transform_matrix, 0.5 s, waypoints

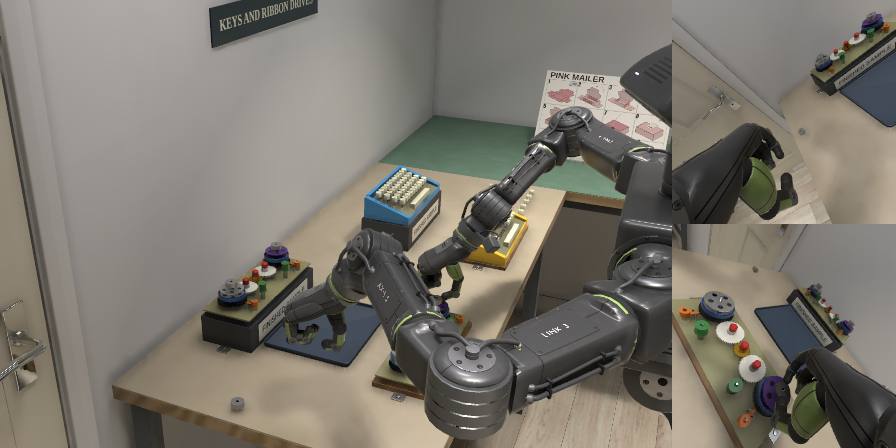R 437 -159 890, -1 -1 -100, 90 43 -1, 10, tips 17 29 107, 19 63 108, 7 45 63, -10 43 56, -22 41 51. L 517 255 1001, 0 -1 -100, -100 -2 0, 11, tips 17 -28 106, 18 -66 108, 6 -43 74, -10 -40 66, -21 -39 59. Base. Camera 66 1184 1687, 37 -83 -41, -91 -41 0
right matrix: -0.426 0.904 -0.014 0.437 0.904 0.426 -0.006 -0.159 0.001 -0.015 -1.000 0.890; gripper: 0.010; thumb: 0.017 0.029 0.107; index: 0.019 0.063 0.108; middle: 0.007 0.045 0.063; ring: -0.010 0.043 0.056; little: -0.022 0.041 0.051
left matrix: 0.018 -1.000 -0.004 0.517 -1.000 -0.018 -0.006 0.255 0.006 0.004 -1.000 1.001; gripper: 0.011; thumb: 0.017 -0.028 0.106; index: 0.018 -0.066 0.108; middle: 0.006 -0.043 0.074; ring: -0.010 -0.040 0.066; little: -0.021 -0.039 0.059
base: 0.000 0.000 0.000

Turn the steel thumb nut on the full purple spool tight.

right matrix: 0.534 0.845 -0.010 0.433 0.845 -0.534 -0.004 -0.158 -0.008 -0.007 -1.000 0.889; gripper: 0.000; thumb: 0.019 0.049 0.096; index: 0.022 0.043 0.096; middle: 0.007 0.044 0.064; ring: -0.010 0.042 0.056; little: -0.021 0.040 0.052
left matrix: 0.018 -1.000 -0.003 0.517 -1.000 -0.018 -0.006 0.255 0.006 0.004 -1.000 1.000; gripper: 0.012; thumb: 0.017 -0.027 0.107; middle: 0.006 -0.044 0.074
